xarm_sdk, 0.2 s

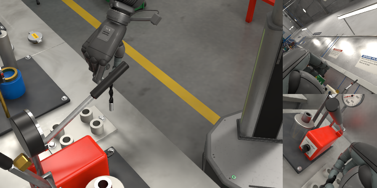R 474 -637 176, 4 -4 -100, 89 -46 5, 1, tips 21 42 127, 22 67 129, 7 54 74, -12 51 66, -26 50 61. L 630 332 195, 83 -56 3, -49 -76 -43, 114, tips 18 13 147, 25 -124 148, 5 -124 149, -15 -125 145, -33 -123 122. Camera 1212 -441 855, -71 -10 -69, -13 99 -1
right.set_servo_cartesian([473.8, -637.0, 176.1, 177.2, 1.1, 62.8])
right.set_gripper_position(5)
right.move_thumb(21.0, 42.2, 127.0)
right.move_index(22.0, 67.3, 128.8)
right.move_middle(7.2, 54.0, 74.2)
right.move_ring(-12.0, 51.0, 66.3)
right.move_little(-26.4, 50.1, 60.5)
left.set_servo_cartesian([629.9, 331.6, 194.5, -85.4, -64.5, -128.2])
left.set_gripper_position(850)
left.move_thumb(17.9, 12.6, 147.0)
left.move_index(25.1, -124.1, 148.4)
left.move_middle(4.8, -124.5, 149.1)
left.move_ring(-14.9, -125.3, 144.7)
left.move_little(-33.4, -123.0, 122.4)

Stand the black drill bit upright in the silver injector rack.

right.set_servo_cartesian([497.8, -674.6, 171.7, 177.0, -7.7, 57.8])
right.set_gripper_position(2)
right.move_thumb(21.6, 47.2, 124.8)
right.move_index(23.1, 61.5, 125.8)
right.move_middle(7.3, 54.0, 74.2)
right.move_ring(-12.4, 50.6, 66.5)
right.move_little(-25.9, 50.2, 60.7)
left.set_servo_cartesian([630.1, 331.4, 194.3, -85.3, -64.5, -128.3])
